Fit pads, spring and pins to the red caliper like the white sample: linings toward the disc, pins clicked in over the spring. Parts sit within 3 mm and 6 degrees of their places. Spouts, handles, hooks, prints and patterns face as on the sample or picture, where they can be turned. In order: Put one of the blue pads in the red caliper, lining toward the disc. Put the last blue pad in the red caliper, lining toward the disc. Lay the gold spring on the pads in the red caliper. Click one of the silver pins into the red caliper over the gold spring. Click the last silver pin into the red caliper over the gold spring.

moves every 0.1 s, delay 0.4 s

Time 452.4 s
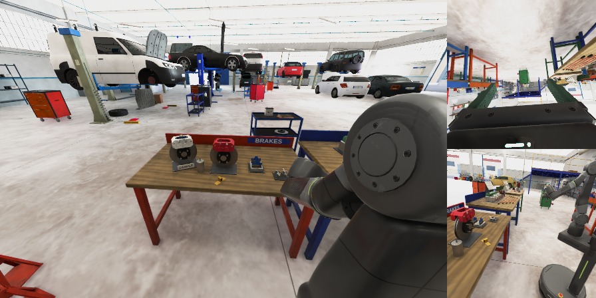C527 R615597338584550479524501597110e548514278 E549526

hold
B501502501
B503506505
R500500500 B507512510
B511518514
B514524519
B516530523
B519535528
B522540532
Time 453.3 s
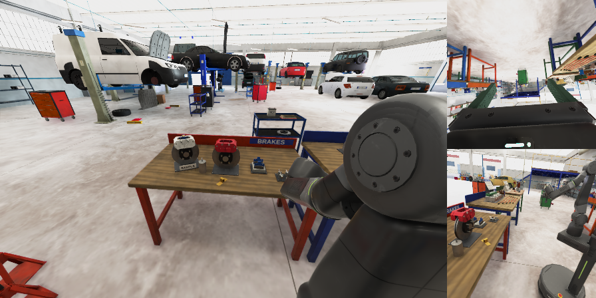C527 R615596338584550479524500597110e548514278 E549526

B524544535
B526549538
B528553542
B530556545
B531558546
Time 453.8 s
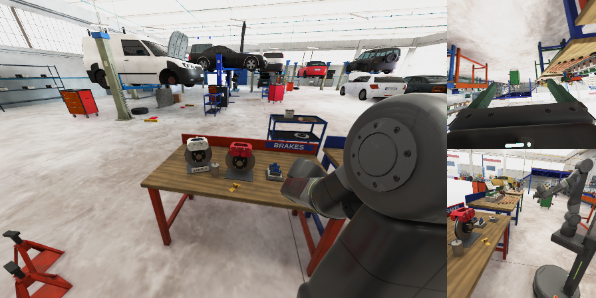C527 R615597338584550479524500597110e548514276 E549526

B532561548
B533563549
B534564550
B534564551
B533565551
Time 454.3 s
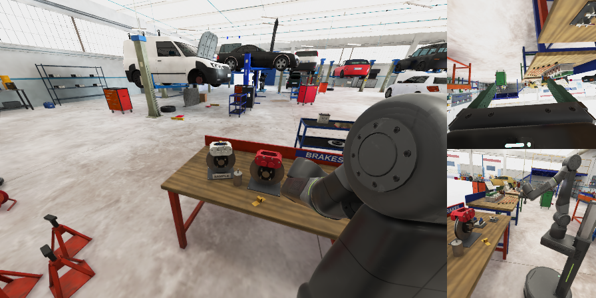C527 R615597338584550479524501597110e549514275 E549526

B533564550
B533562549
B532560548
B531558546
B529555543
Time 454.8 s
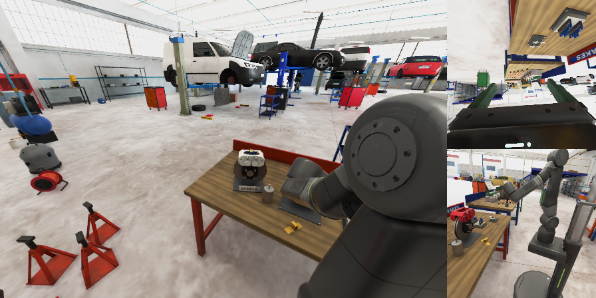C527 R615597338584550479524501597110e549514274 E549526

B527552541
B526548538
B524543534
B521538530
B518533526
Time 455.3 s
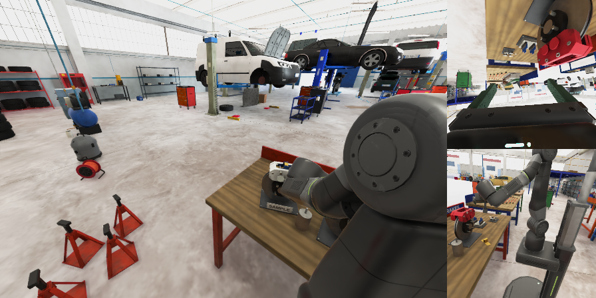C527 R615597338584550479524501597110e549514275 E549526

R500499498 B515528522
B512522518
B509516513
B506510508
B503504504
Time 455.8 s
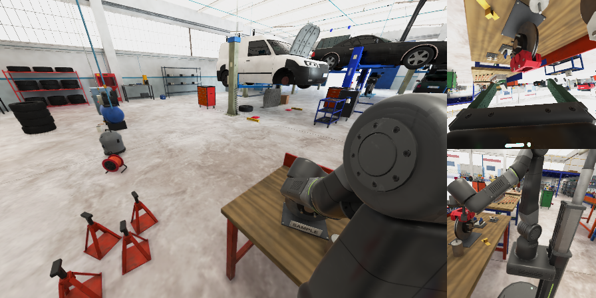C527 R615597338584550479524501597110e548514276 E549526

hold
hold
hold
hold
E499500
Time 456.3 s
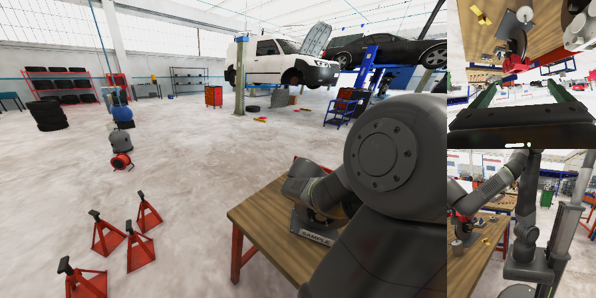C527 R615597337584550479524501597110e548514278 E549526

E488503
E465509
E434516
E402524
E375530
E355535
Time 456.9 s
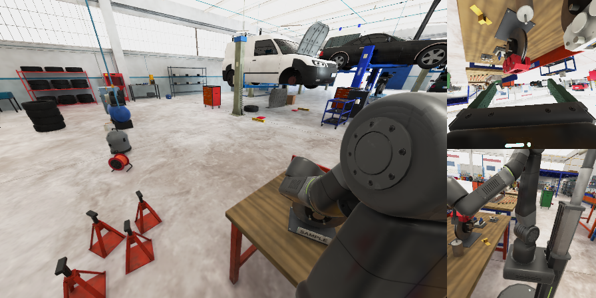C527 R612596340585550481521501598110e547514280 E547527

E344538
E342539
E349537
E365533
E390527
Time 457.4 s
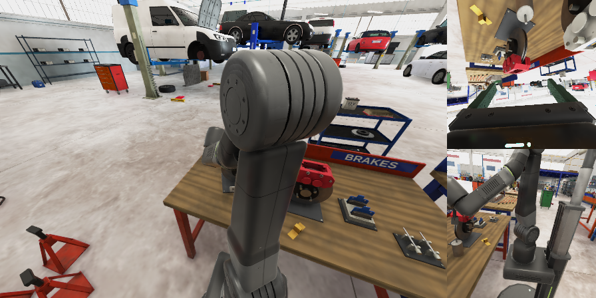C535 R531593383581550532463501593110e511511296 E513535

E421519
E454511
hold
hold
hold
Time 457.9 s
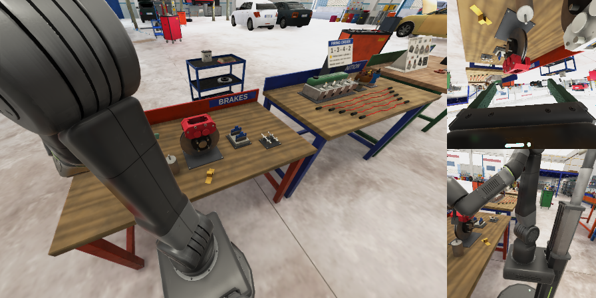C546 R420590363538550578410501544110e464508285 E471545

hold
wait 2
R504498504499501500460
R509496508497503499460
R517494515495507499460
R525492522492510498500
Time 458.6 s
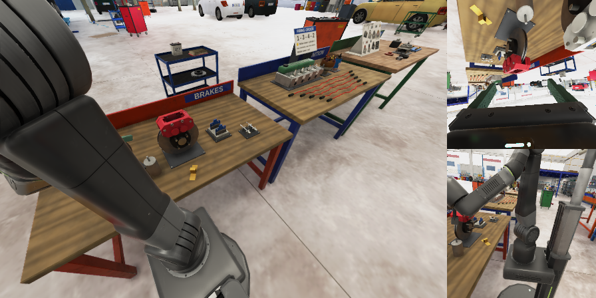C547 R406589353529550582406501533110e458507281 E464547

R531491529490511498500
R534492532489512499460
R536494534488513500470
R536497534487512500500
R536500535487512501500
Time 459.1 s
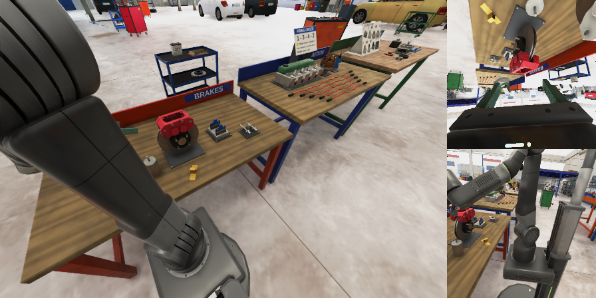C547 R414586362539557573410507544078e460507282 E464547

R536503535488511502500
R535506535488511504500
R534508534489510505500
R534512534489510506500
R533514534490509506500
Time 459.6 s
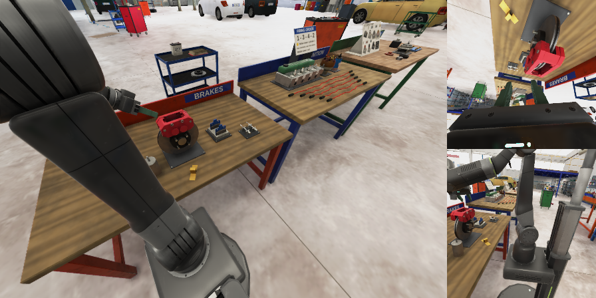C547 R433585380552571547422518560040e458508288 E464547

R532517534491508507500
R531519533492507508500
R531521532493507509500
R530522532494507509500
R529524531495506509500
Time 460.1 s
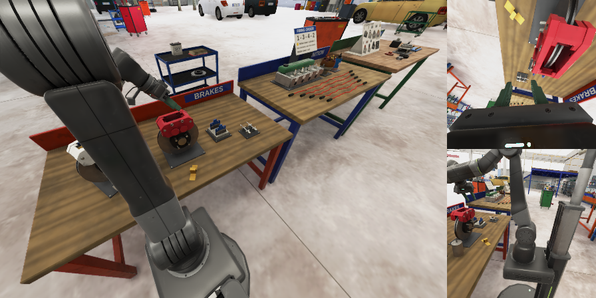C547 R451591399551584521431524569040e453511304 E464547

R527526531495505510500
R527527530496505510500
R527529530498505509500
R525530529499504509500
R524531528500503510500
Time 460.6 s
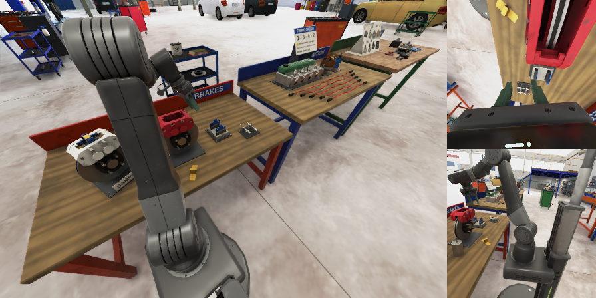C547 R467604417537593503436523574040e454519326 E464547

R524532528500503510500
R524533528501504509500
R523534528502504509500
R522534527502503508500
R520532524503502507500
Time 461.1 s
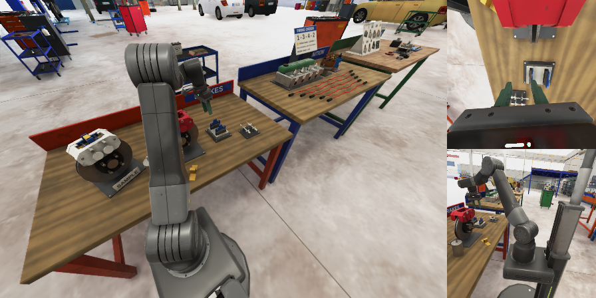C547 R481620434519598497439514578040e461532347 E464547

R516527520503502506500
R511518513502501504500
R507511507502501503500
R503504503
R501501500
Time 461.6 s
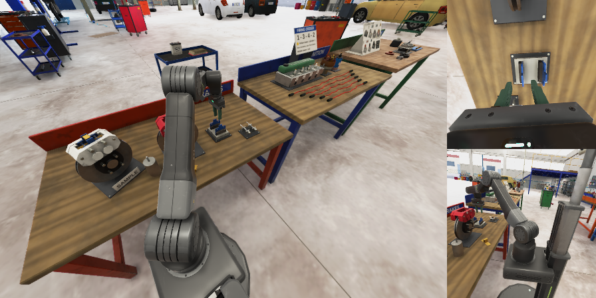C547 R493639449503600498442503582040e471548363 E464547

hold
hold
hold
hold
R499497498
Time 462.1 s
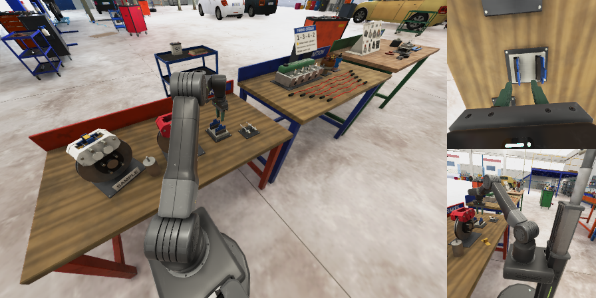C547 R495644452500600500443500582040e474554367 E464547

R499497497
hold
hold
R500499499
hold
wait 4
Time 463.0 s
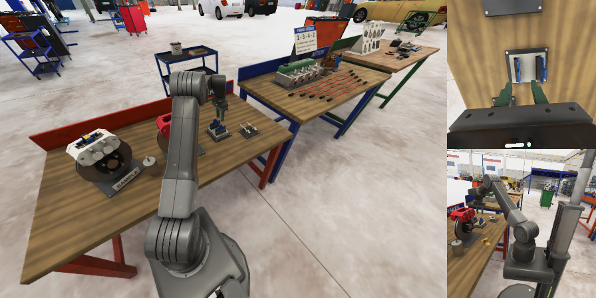C547 R495643452500600500443500582040e474554366 E464547

hold
R500504497500500500485
R500510496
R501517494
R501522493500501500500
R500521495
R500518497
R500512498
R500508498
R499503498
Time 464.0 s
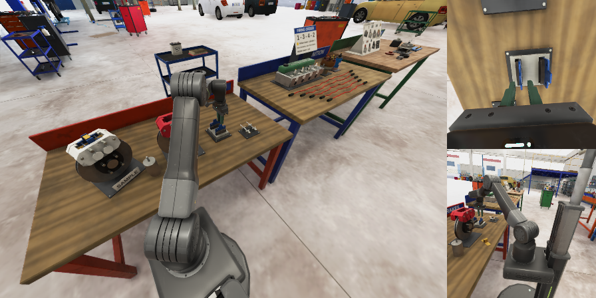C547 R495650450500600500444500583025e474555367 E464547

hold
hold
hold
R500499499500500500475
hold
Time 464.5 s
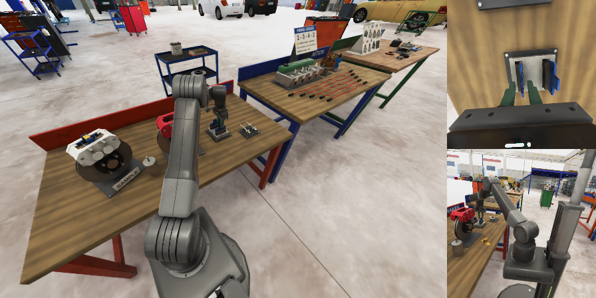C547 R495657450500600500444500583025e474557369 E464547

hold
hold
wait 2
R500498499
R500493499
R500486498
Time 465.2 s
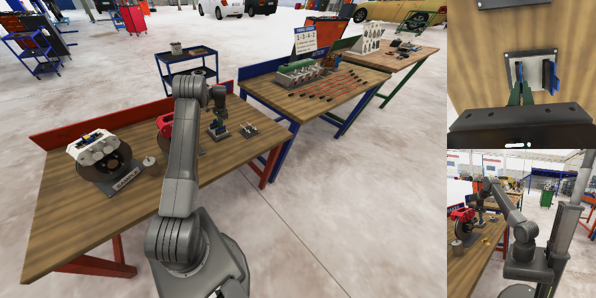C547 R495657450500600500444500583005e474557369 E464547

R500474498
R499464498500501500500
R498462497500505500500
R496465495500508500500
R494471494500512500500
R493476492500516500500
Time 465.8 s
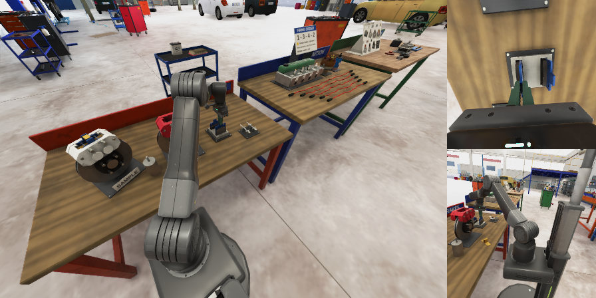C547 R495650449500600500444500583004e474555367 E464547

R493479491500518500500
R493479491500519500500
R493479491500519500500
R492479490500518500500
R492478490500518500500
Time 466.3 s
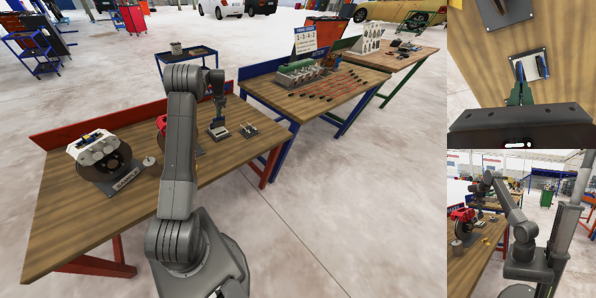C547 R493634447500600500463500593004e473547361 E464547

R492478491500518500500
R493479491500518500500
R493479491500519500500
R492479491499519500500
R492479491500518500500
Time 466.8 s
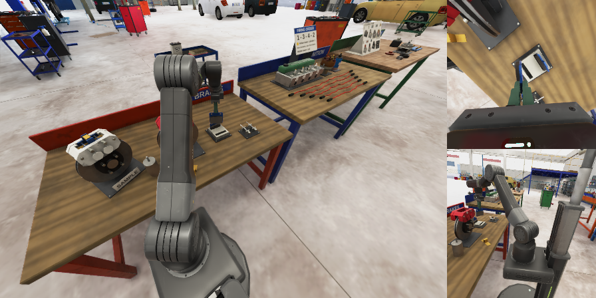C547 R489623443500600500498500600004e471540355 E464547

R492479491500518500500
R492479490500518500500
R492479491500518500500
R493479491500518500500
R493479491500518500500
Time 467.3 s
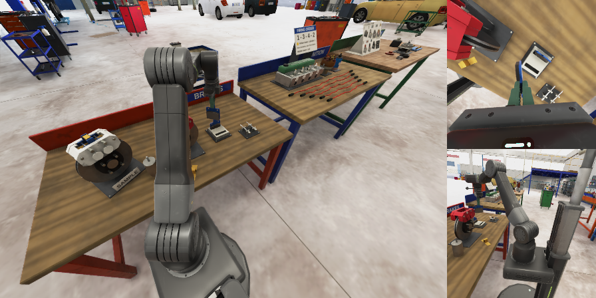C547 R485613439500600500532500595004e469534350 E464547

R493479490500519500500
R492479491500519500500
R492479491500518500500
R492479491500518500500
R492479490500518500500
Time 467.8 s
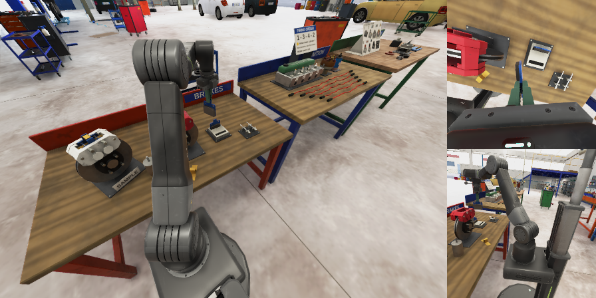C547 R481602434500600500562500578004e467529344 E464547

R491482490500518500500
R491483490500518500500
R490485490500518500500
R488487489500519500500
R487489489500519500500
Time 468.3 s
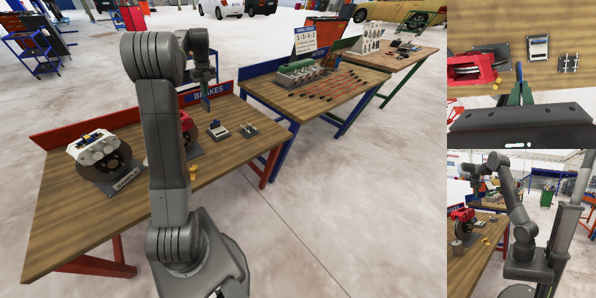C547 R477592430500600500585500552004e466525339 E464547

R487491488500518500500
R486493488500518500500
R485495488500518500500
R484497488500518500500
R483499487500518500500
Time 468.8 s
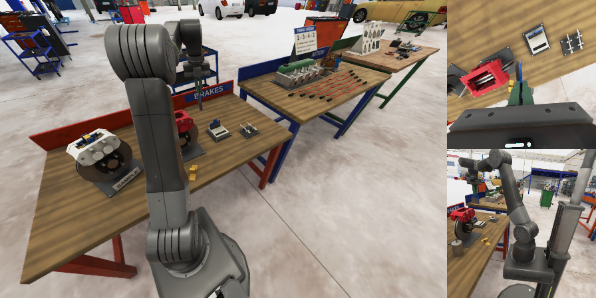C547 R471585425500600500598500519004e464522333 E464547

R482499487500519500500
R482499487500519501500
R483500487500518501500
R483500487500518500500
R482500487500518500500
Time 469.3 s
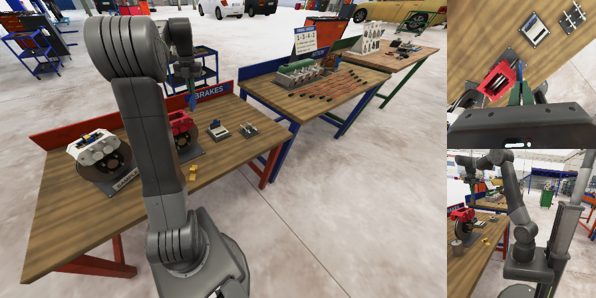C547 R463584419500600500599500485004e461519327 E464547

R482499487500518500500
R483500487500519500500
R483500487500519500500
R483500487500518500500
R483499487500518500500
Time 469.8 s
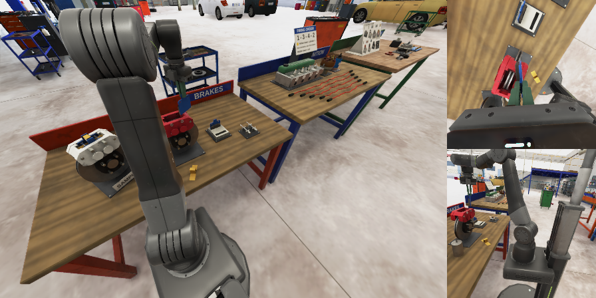C547 R453585413500600500588500452004e459516321 E464547

R485499488501516500500
R487499490501514500500
R491499492500510500500
R495499495500506500500
R498499497
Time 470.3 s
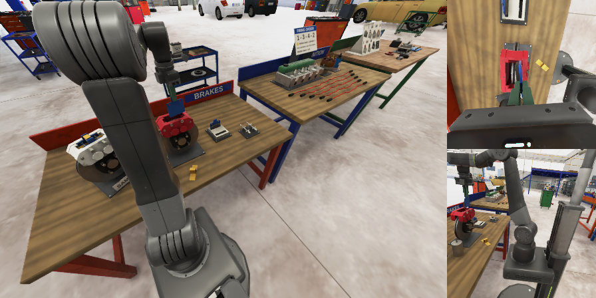C547 R444586407500600500566500425004e457514316 E464547

hold
hold
hold
hold
hold
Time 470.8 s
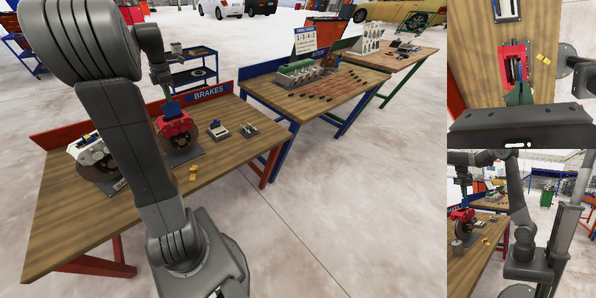C547 R441586405500600500556500417004e456514314 E464547

R501499499
hold
hold
R500499498
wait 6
R500501499
R500503499500501500500
R500506500
R499508500500500501500
R499509500499500501500
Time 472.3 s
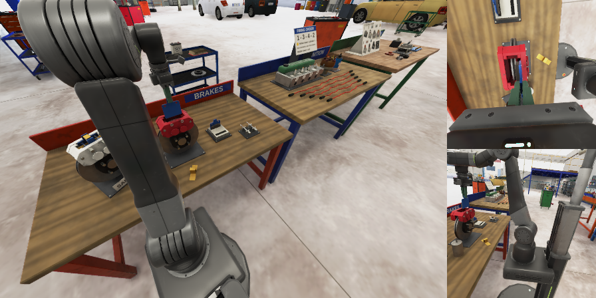C547 R441586405500600500556500417004e456514314 E464547

R500508500
R500509500
R500511498
R500513498
R500516498
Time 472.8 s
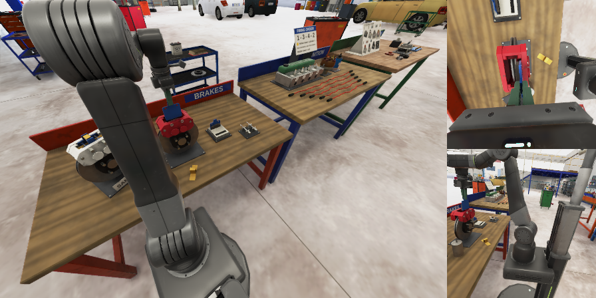C547 R440590405500600500556500417004e456514315 E464547

R500519498
R500522498
R500522498
R500521498
R500515498
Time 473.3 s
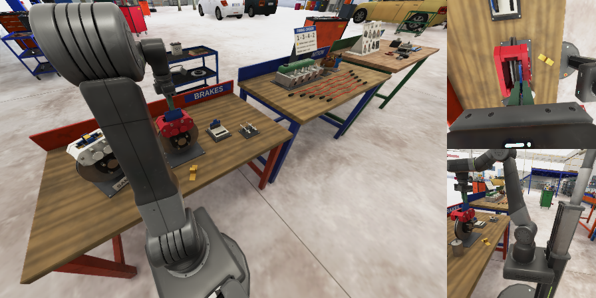C547 R440597405500600499556500417004e455515317 E464547

R500508498
R500502498
hold
hold
R500500499500501500516
